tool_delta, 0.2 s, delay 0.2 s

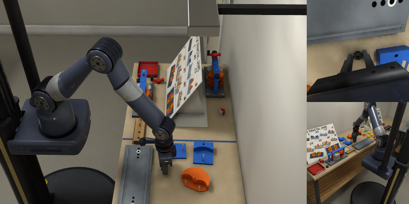R 16 1206 959, 0 100 0, -11 0 99, 33. Base. Camera 2022, -2 67 75, 100 2 0

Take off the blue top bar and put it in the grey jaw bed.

R499515459500500505500 B500500500
